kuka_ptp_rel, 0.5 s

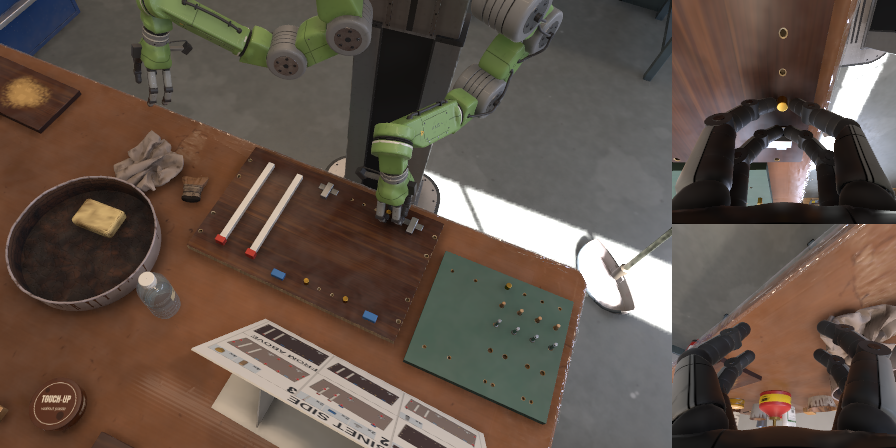R joints 78 -28 73 76 57 -129 -74, 216 -595 95, 24 -24 -94, 68 73 -1, 72, tips 18 -44 146, 18 44 146, -18 44 146, -18 -44 146. L joints -29 -48 80 77 52 -148 78, 341 91 35, 1 16 -99, -99 14 2, 12, tips 18 12 145, 18 -16 145, -18 -8 146, -18 8 146. Torso joints 648. Base. Camera 983 112 1064, -48 -12 -87, -30 95 3

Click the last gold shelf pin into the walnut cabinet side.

R: GRIP(72.7)
L: PTP_REL {A1 2.25, A2 -3.21, A3 8.17, A4 -2.53, A5 4.08, A6 -5.21, A7 1.69}
L: GRIP(22.7)
L: SET_thumb({thumb_x 0.0, thumb_y 4.3, thumb_z 1.7})
L: SET_index({index_x 0.0, index_y -5.0, index_z 1.2})
L: SET_middle({middle_x 0.0, middle_y -8.3, middle_z 0.8})
L: SET_ring({ring_x 0.0, ring_y 9.7, ring_z 0.3})
